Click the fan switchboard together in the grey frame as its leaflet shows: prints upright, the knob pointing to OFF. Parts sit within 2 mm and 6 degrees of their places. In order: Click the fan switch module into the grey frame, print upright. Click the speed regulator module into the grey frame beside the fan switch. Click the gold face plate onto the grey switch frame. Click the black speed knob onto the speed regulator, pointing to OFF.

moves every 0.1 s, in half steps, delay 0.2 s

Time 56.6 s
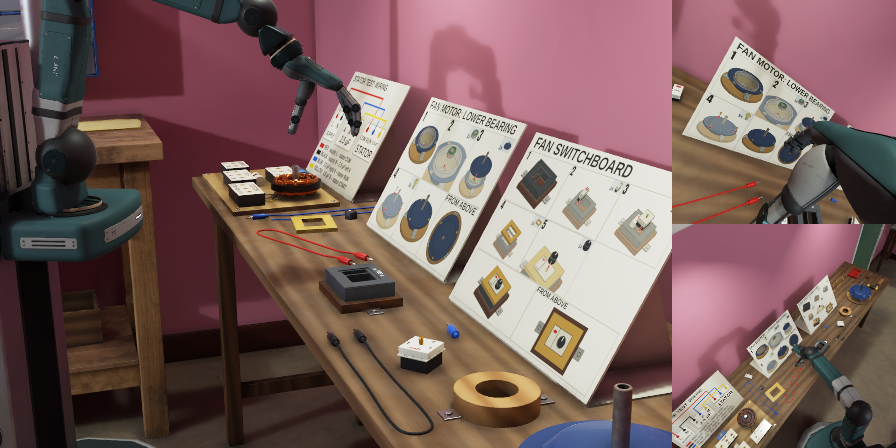C515 R494569686500600500599500485096t515488623i521606624m504606625e380497700

hold
Rm500498500
Ri498500500m500481499
Ri496500500m500456485
Ri495500500m501445462
Rm502460457
Ri498500500m502483470
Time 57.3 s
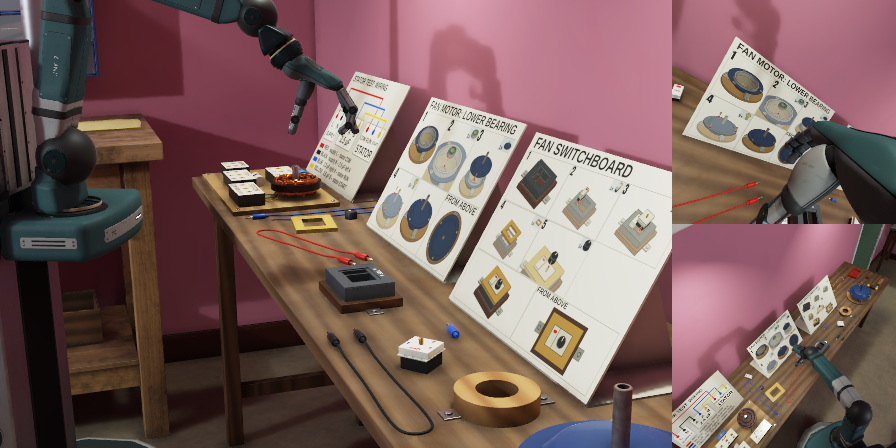C515 R494569686500600500599500485085t515488623i518605624m504571617e380497700

hold
Rm500499494
Rt500501500i500499500m500500495
R513504521498492501500t500512501i500489501
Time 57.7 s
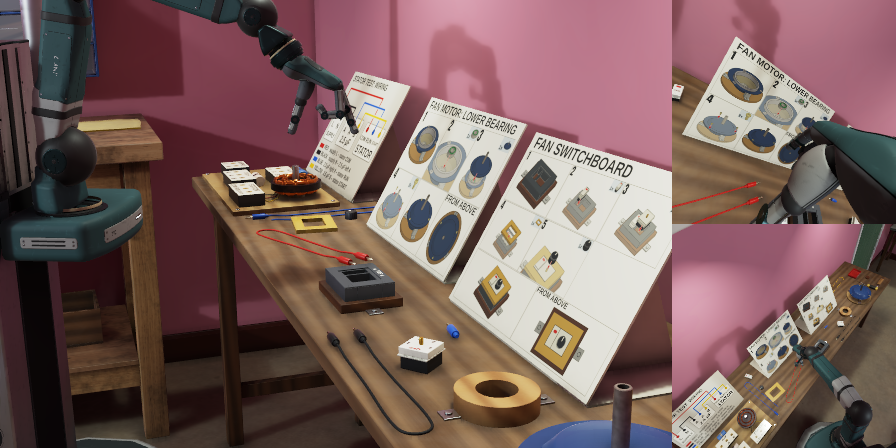C515 R494569686500600500599500485072t515488623i516605624m506544579e380497700

R534512553494478500500t500513501i500487501
R551520583491468499500t500514501i500485501
R556522600490464497500t500503500i500497500
R553522610490462497500t500514500i500486500m500500498
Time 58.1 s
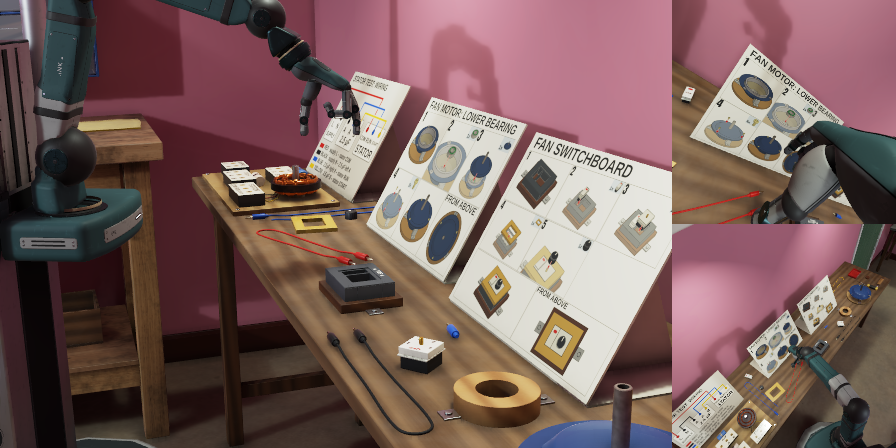C515 R499571693500600497600500496054t515499624i516593625m506544575e383498700

R549522616490462497500t500505500i500497500m500500499
R542522621490464497500t501516499i501485499m500500499
R537522623491464495500t500498500i500503500m500500501
R531522625491464495500
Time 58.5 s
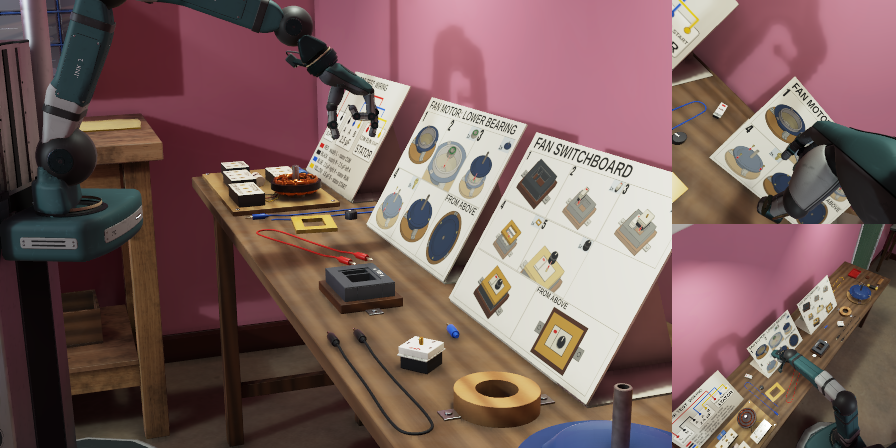C515 R509575713502599490598500520039t515509625i516583625m506544573e395501703

R528522627491464495500
R532530621491468495500
R538540614494472496500
R552554597497480497500
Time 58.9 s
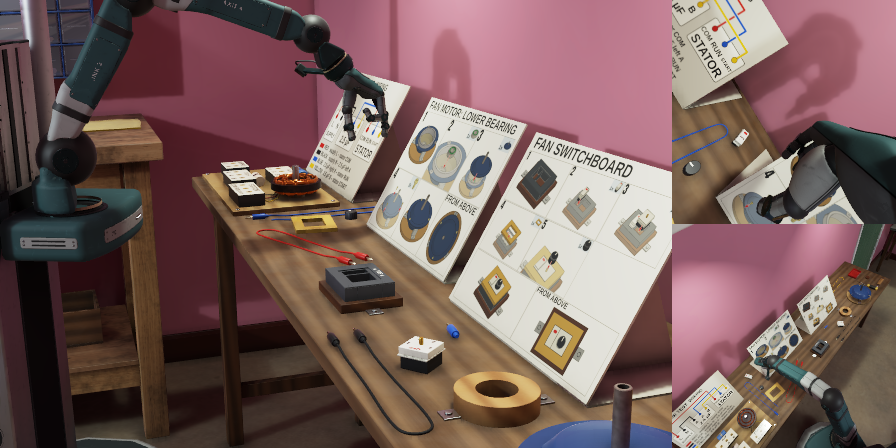C515 R517580738508598484589500545041t515509625i516585626m506544574e405505710

R567566574498488496500
R573574552499494498500
R571578536
R552576522
